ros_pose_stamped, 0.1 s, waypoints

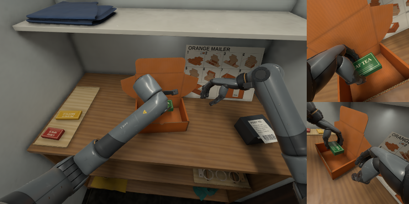R 565 -242 168, -14 36 -92, 84 53 9, 30, tips 17 23 123, 26 70 125, 6 70 124, -15 71 121. L 579 -26 121, 0 -17 -98, -100 -4 1, 52, tips 17 -8 123, 26 -77 125, 6 -77 124, -15 -77 121. Base. Head 0 46. Camera 131 -1 596, 70 0 -72, 0 -100 0
right_pose: {position: {x: 0.5651, y: -0.2415, z: 0.1680}, orientation: {x: -0.465, y: -0.863, z: -0.131, w: 0.150}}
right_gripper: {position: 0.0301}
right_thumb: {thumb_x: 0.0171, thumb_y: 0.0234, thumb_z: 0.1234}
right_index: {index_x: 0.0256, index_y: 0.0700, index_z: 0.1250}
right_middle: {middle_x: 0.0056, middle_y: 0.0700, middle_z: 0.1243}
right_ring: {ring_x: -0.0147, ring_y: 0.0706, ring_z: 0.1211}
left_pose: {position: {x: 0.5789, y: -0.0260, z: 0.1208}, orientation: {x: 0.719, y: -0.689, z: 0.061, w: 0.063}}
left_gripper: {position: 0.0523}
left_thumb: {thumb_x: 0.0170, thumb_y: -0.0081, thumb_z: 0.1234}
left_index: {index_x: 0.0262, index_y: -0.0766, index_z: 0.1248}
left_middle: {middle_x: 0.0056, middle_y: -0.0773, middle_z: 0.1242}
left_ring: {ring_x: -0.0153, ring_y: -0.0769, ring_z: 0.1208}
base: {forward: 0.0000, left: 0.0000, turn_left: 0.000}
head: {pan: -0.001, tilt: 0.799}

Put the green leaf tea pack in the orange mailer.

right_pose: {position: {x: 0.5647, y: -0.2412, z: 0.1686}, orientation: {x: -0.460, y: -0.866, z: -0.131, w: 0.149}}
right_gripper: {position: 0.0306}
right_thumb: {thumb_x: 0.0172, thumb_y: 0.0230, thumb_z: 0.1235}
right_index: {index_x: 0.0255, index_y: 0.0702, index_z: 0.1250}
right_middle: {middle_x: 0.0056, middle_y: 0.0693, middle_z: 0.1243}
right_ring: {ring_x: -0.0152, ring_y: 0.0713, ring_z: 0.1211}
left_pose: {position: {x: 0.5789, y: -0.0260, z: 0.1188}, orientation: {x: 0.719, y: -0.689, z: 0.063, w: 0.064}}
left_gripper: {position: 0.0374}
left_thumb: {thumb_x: 0.0181, thumb_y: -0.0261, thumb_z: 0.1219}
left_index: {index_x: 0.0254, index_y: -0.0648, index_z: 0.1229}
left_middle: {middle_x: 0.0056, middle_y: -0.0729, middle_z: 0.1233}
left_ring: {ring_x: -0.0153, ring_y: -0.0735, ring_z: 0.1203}
